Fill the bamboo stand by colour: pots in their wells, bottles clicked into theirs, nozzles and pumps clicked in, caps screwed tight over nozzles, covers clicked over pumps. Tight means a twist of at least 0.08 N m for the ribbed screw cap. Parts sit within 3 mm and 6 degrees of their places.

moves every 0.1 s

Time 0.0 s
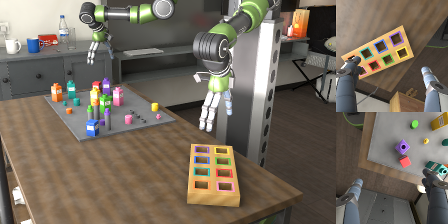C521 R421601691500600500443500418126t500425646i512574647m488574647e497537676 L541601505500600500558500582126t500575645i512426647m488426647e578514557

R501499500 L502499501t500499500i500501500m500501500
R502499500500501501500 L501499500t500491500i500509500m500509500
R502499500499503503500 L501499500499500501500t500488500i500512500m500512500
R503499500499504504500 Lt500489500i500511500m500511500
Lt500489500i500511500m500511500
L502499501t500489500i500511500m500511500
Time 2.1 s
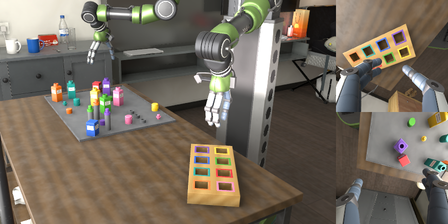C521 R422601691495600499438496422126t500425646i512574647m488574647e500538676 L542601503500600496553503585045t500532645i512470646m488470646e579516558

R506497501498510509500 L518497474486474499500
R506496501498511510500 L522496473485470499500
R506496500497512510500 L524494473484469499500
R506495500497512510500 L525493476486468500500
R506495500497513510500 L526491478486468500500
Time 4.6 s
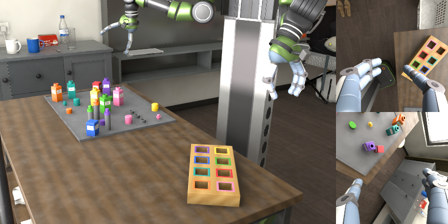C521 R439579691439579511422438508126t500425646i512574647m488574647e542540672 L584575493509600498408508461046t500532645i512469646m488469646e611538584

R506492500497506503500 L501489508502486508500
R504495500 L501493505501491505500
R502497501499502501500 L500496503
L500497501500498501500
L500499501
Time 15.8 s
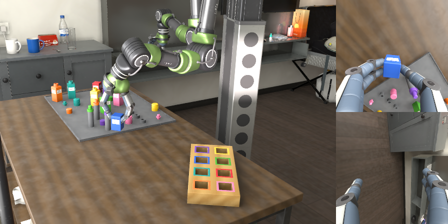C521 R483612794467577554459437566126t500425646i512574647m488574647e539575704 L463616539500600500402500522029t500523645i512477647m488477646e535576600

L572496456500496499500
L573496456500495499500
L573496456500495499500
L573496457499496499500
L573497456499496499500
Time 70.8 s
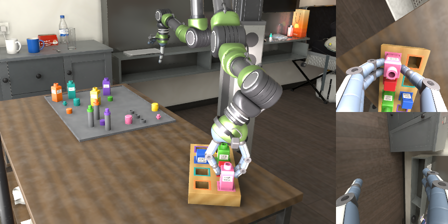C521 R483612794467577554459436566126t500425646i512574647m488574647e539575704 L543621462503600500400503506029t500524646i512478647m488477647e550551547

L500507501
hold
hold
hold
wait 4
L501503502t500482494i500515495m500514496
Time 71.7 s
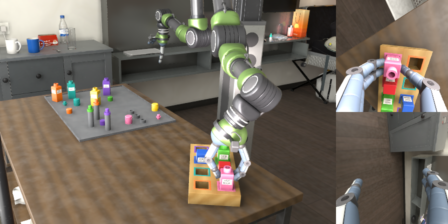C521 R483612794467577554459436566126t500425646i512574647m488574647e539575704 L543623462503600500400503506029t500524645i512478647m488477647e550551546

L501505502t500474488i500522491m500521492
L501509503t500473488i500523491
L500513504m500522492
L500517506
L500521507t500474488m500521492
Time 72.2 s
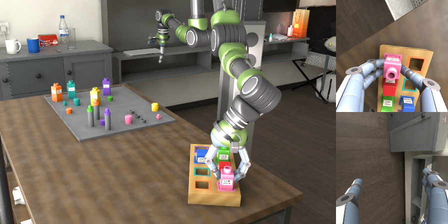C521 R483612795467577554459437566126t500425646i512574647m488574647e539575704 L543624463503600498400503506027t500522644i512478646m488478646e551550546

L500521507
hold
L500515505
L501510504
L501506503
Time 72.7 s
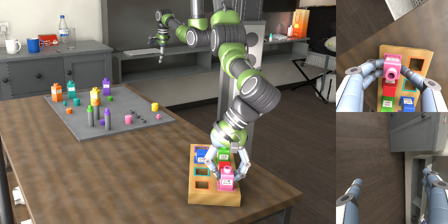C521 R483612795467577554459437566126t500425646i512574647m488574647e539575704 L543624463503600498400503506027t500522643i512478646m488477645e550551546

L501503502
hold
L501503502
L501503502501500500500
hold
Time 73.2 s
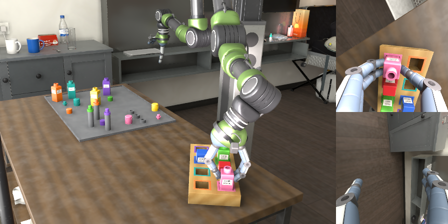C521 R483612794467577554459436566126t500425646i512574647m488574647e539575704 L543624463503600499400503506027t500522643i512478646m488477645e550551546

hold
L500501502t500476491i500521493m500520494
L500499502t500482495i500516496m500515497
L501497501t500488497i500511497m500510498
L501496501t500491498i500509498m500508498
L501496501t500493499i500507499m500506499
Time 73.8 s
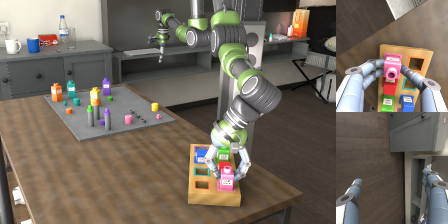C521 R483612794467577554459436566126t500425646i512574647m488574647e539575704 L543624463503600500400503506029t500523645i512477646m488477646e550551546

L500495501t500494499i500506499m500505499
Lt500495499i500505499m500504499
Lt500496499i500504499m500504499
Lm500503499
Lt500497499i500504499
hold
Lt500498499i500503499m500502499
L501497501t500499500i500501500m500501500
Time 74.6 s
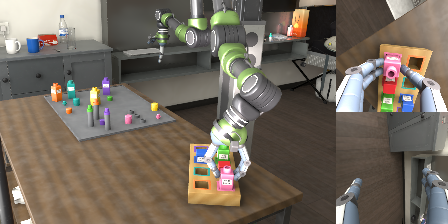C521 R483612794467577554459436566126t500425646i512574647m488574647e539575705 L543623462503600500400503506031t500524645i512477647m488476647e550551546

Lt500501500i500499500m500499500
L500496502t500502500i500498500m500498500
L500494502t500503500i500496500m500496500
L500483502t500504500i500495500m500495500
L499470504t500506500i500494500m500495500
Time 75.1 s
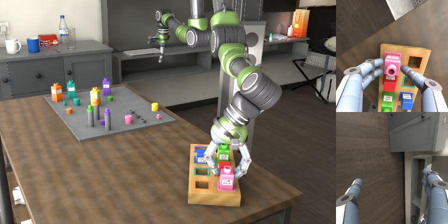C521 R483612794467577554459436566126t500425646i512574647m488574647e539575704 L543621463503600500400503506038t500528645i512473647m488472647e550551547

L491459518500504500500i500496499
L481456537500508500500
L471468557500512500500
L465483569499514500500
L461496575495515501500
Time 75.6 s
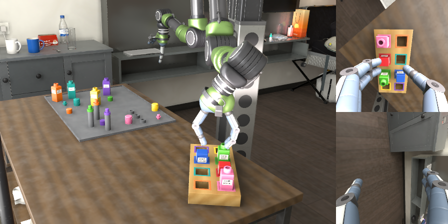C521 R483612794467577554459436566126t500425646i512574647m488574647e539575704 L535606479503600498402504517046t500532645i512469646m488469647e546563562

L460500577491515501500
L461501578489514502500
L461501578490514502500
L461501577494514502500
L461502576498515502500
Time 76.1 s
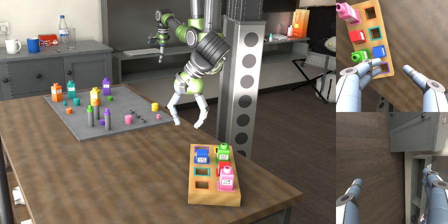C521 R483612794467577554459436566126t500425646i512574647m488574647e539575704 L517606512500599484408506538046t500532645i512469646m488469647e542575596

L461502575501515501500
L461502575503515501500
L460502575505514500500
L460502575507514499500
L460502574509515497500
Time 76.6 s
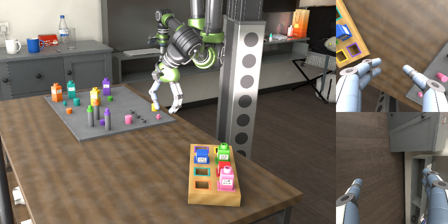C521 R483612794467577554459437566126t500425646i512574647m488574647e539575704 L499606544497599488418504557046t500532645i512469646m488469647e546576617

L460502574509515495500
L460502574508515495500
L460502575506514496500
L460502575504514498500
L460502575502514500500
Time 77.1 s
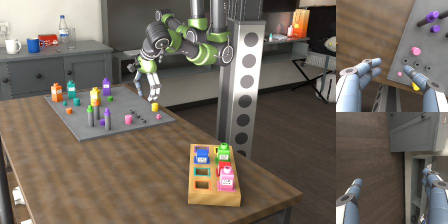C521 R483612794467577554459437566126t500425646i512574647m488574647e539575704 L481607577503600497433504574046t500533645i512469646m488469647e554576620

L461502576501515501500
L461502576501515501500
L461502575501515501500
L460502575502514501500
L459502575502514501500
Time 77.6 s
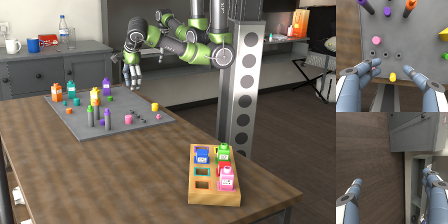C521 R483612794467577554459437566126t500425646i512574647m488574647e539575704 L464608609502600496451504587046t500533645i512469646m488469647e553576612

L459502576502514500500
L460502576501515500500
L460502576501515501500
L460501576501515501500
L460501576501514501500
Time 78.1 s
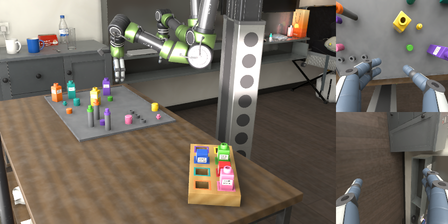C521 R483612794467577554459437566126t500425646i512574647m488574647e539575704 L446609642501600497471504596046t500533645i512469646m488469647e532576613

L460502575501514500500
L462504573501514500500
L468509562501512501500
L475514548501510501500
L485516529
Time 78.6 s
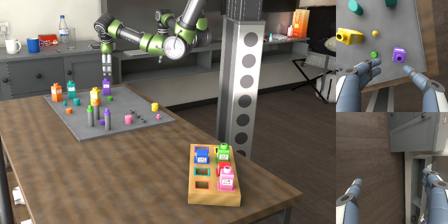C521 R483612795467577554459437566126t500425646i512574647m488574647e539575704 L431612671501600496490504599046t500533645i512469646m488469647e511570624

L492514515
L498508505501501501500
L500504501
hold
hold
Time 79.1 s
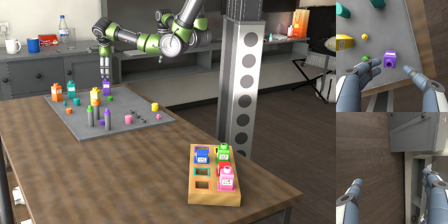C521 R483612794467577554459437566126t500425646i512574647m488574647e539575704 L428615675500600497493503600046t500533645i512469646m488469647e509569626

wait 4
L502498498
hold
hold
hold
L501501497
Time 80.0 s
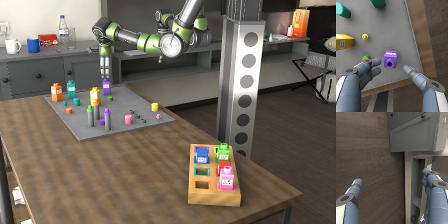C521 R483612795467577554459437566126t500425646i512574647m488574647e539575704 L429615675500600497493503600046t500533645i512469646m488469647e509569625

L501503495
L501505494500499500500
L501507495
L501512497
L501517498
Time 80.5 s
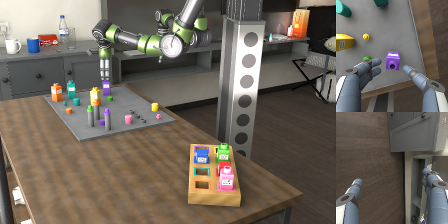C521 R483612794467577554459437566126t500425646i512574647m488574647e539575704 L429618673500600497492503600046t500533645i512469646m488469647e510569625

L501519499
L501516499
L501510499
hold
hold
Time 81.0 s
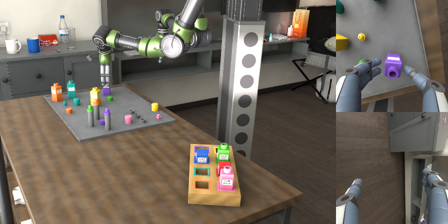C521 R483612794467577554459437566126t500425646i512574647m488574647e539575704 L429624673500600497492503600046t500533645i512469646m488469647e510569624

hold
Lt500496500i500504500m500505500
Lt500495500i500505500m500506500
Lt500495500m500506500
Lt500495500i500505500m500506500
Lt500495500i500505500m500506500
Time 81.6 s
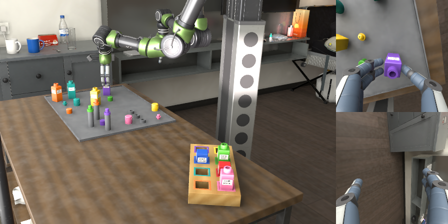C521 R483612794467577554459437566126t500425646i512574647m488574647e539575704 L429624673500600497492503600035t500527645i512474646m488476647e510569624

Lt500495500i500505500m500506500
Lt500501500i500505500m500501499
Lt500497499i500501500m500503499
Lt500492498i500503499m500506498
Lt500488496i500506498m500509498
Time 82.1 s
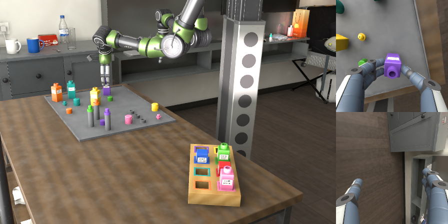C521 R483612794467577554459437566126t500425646i512574647m488574647e539575704 L429624673500600497492503600030t500525646i512477647m488478647e510569624

L502498499t500488496i500507497m500510497
L504488494501499500500i500508498
L508478486501497500500t500490497i500508498
L518475466500492500500
L528479446500487500500
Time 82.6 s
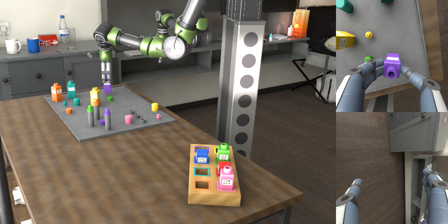C521 R483612795467577554459437566126t500425646i512574647m488574647e539575704 L431619669500600498488502599029t500523645i512477646m488478647e514571622

L536486432500483500500
L539491426500482500500
L540495425499482499500
L541496425499482499500
L541496426499482499500
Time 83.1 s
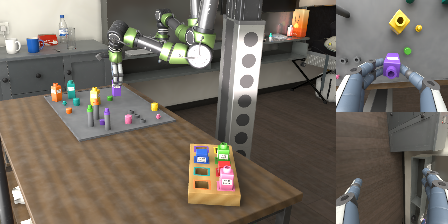C521 R483612794467577554459437566126t500425646i512574647m488574647e539575704 L447614637501600498463502593029t500523645i512477646m488478647e537576612

L542496427499482500500
L542497427499481500500
L543497427499481500500
L544496427499482499500
L544496428499482500500
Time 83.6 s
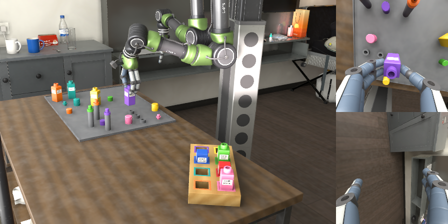C521 R483612794467577554459437566126t500425646i512574647m488574647e539575704 L466613606501600499438501579028t500523645i512477646m488478647e557576614

L545496428499482500500
L546497429499482500500
L547497429499482499500
L548496430499482499500
L549496430499482499500
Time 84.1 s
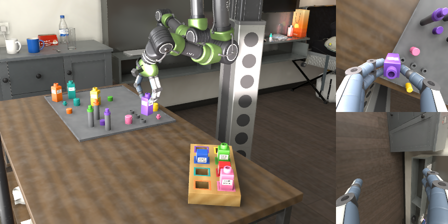C521 R483612794466577554459437566126t500425646i512574647m488574647e539575704 L486611575501600500419501559028t500523645i512477646m488478647e557575625

L550496431499482499500
L550497431499481499500
L551497431499481499500
L551497431499482499500
L552496432499482499500
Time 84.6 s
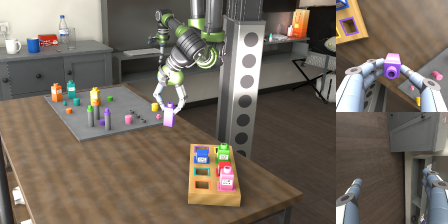C521 R483612794467577554459437566126t500425646i512574647m488574647e539575704 L507609545501600500406501534028t500523645i512477646m488478647e546576619

L553497432499482499500
L552499435499482499500
L545505444500485499500
L535510456500488499500
L522513472499492499500
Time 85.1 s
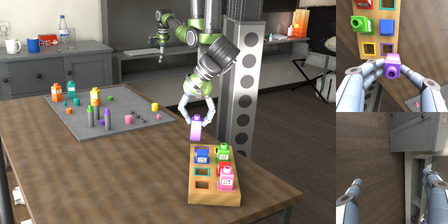C521 R483612794466577554459436566126t500425646i512574647m488574647e539575704 L528610519501600501401501511028t500523645i512477646m488478647e544576601

L512513486
L504509495
hold
hold
hold
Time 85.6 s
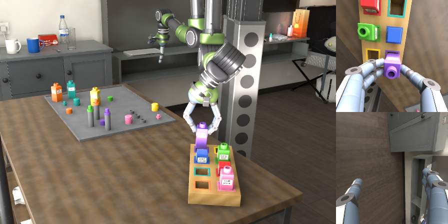C521 R483612794467577554459436566126t500425646i512574647m488574647e539575704 L531614516502600500400502507029t500524645i512477646m488478647e544576599

hold
hold
hold
L500499502t500490498i500509497
hold
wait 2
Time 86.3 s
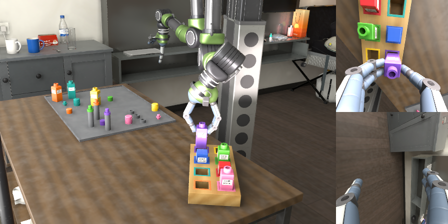C521 R483612794467577554459436566126t500425646i512574647m488574647e539575704 L530614516502600500400502507029t500524646i512478646m488478647e544576599

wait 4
L502502501501501500500
L503505501501502500500
L503507501
L502507501
L501507501
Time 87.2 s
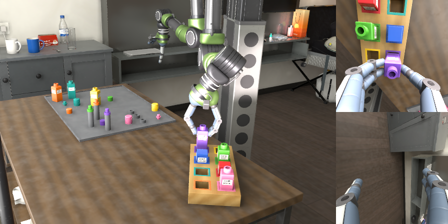C521 R483612794467577554459436566126t500425646i512574647m488574647e539575704 L531617516502600501400502509029t500524646i512478646m488478647e544576599

L501507501
L501510500
L501513500
L500514500
L500512501
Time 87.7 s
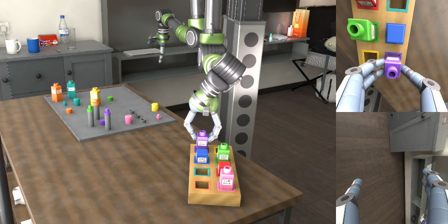C521 R483612794467577554459436566126t500425646i512574647m488574647e539575704 L531622516502600501400502509029t500524646i512478646m488478647e544576600

L500507501
hold
hold
L501503500t500486495i500510497m500512496
L501506500t500478491i500517494m500518494
L501509501t500473488i500520492m500522492
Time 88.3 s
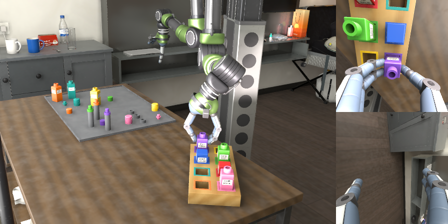C521 R483612794467577554459437566126t500425646i512574647m488574647e539575704 L531623516502600500400502509028t500523645i512478646m488478646e544576600

L500513502i500521493
L500517503i500521492
L501520504i500520493
L501521504
hold
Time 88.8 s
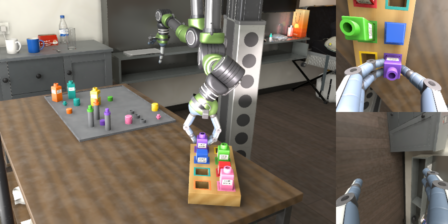C521 R483613795467577554459437566126t500425646i512574647m488574647e539575704 L531624516502600499400502509027t500523643i512478645m488479646e544576600

L501515503
L502509502
L502505501
L501503501
L501502501
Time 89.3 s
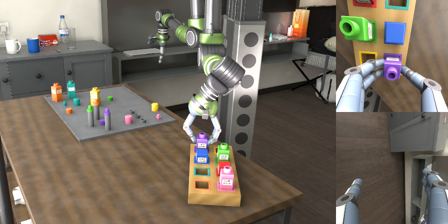C521 R483612794467577554459437566126t500425646i512574647m488574647e539575704 L531624516502600500400502509027t500523643i512478645m488478646e544576600

hold
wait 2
L501501500t500479493i500516496m500518494
L501499500t500486496i500511498m500514496
L501497500t500490498i500508499m500510498
L501496500t500492499i500506499m500508498
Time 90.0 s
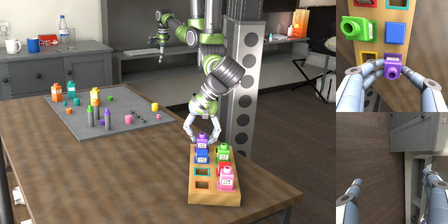C521 R483612794467577554459436566126t500425646i512574647m488574647e539575704 L531624516502600501400502509029t500524644i512477646m488478647e544576600

L501496500t500494499i500504499m500506498
L501495500t500495499i500503499m500505498
Lt500495499i500502500m500504499
Lt500496499
Lm500503499
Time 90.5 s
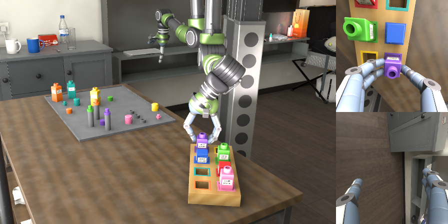C521 R483612794467577554459436566126t500425646i512574647m488574647e539575704 L531623516502600501400502509031t500525645i512477647m488478647e544576600

Lt500497499i500502499
hold
Lt500498500i500501500m500502500
Lt500499500m500501500
L500498501t500501500i500499500m500499500
L500497501t500502500i500498500m500498500
L500495501t500503500i500496500m500496500
L501484501t500504500i500495500m500495500
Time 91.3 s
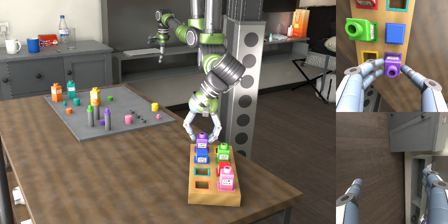C521 R483612794467577554459436566126t500425646i512574647m488574647e539575704 L531622516502600500400502509036t500528646i512475647m488475647e544576600

L498472503500501500500t500504500i500494500m500493500
L488460514498504500500t500503500
L475457527496507500500t500502500
L461467542498510500500m500499499
L451482552500512500500
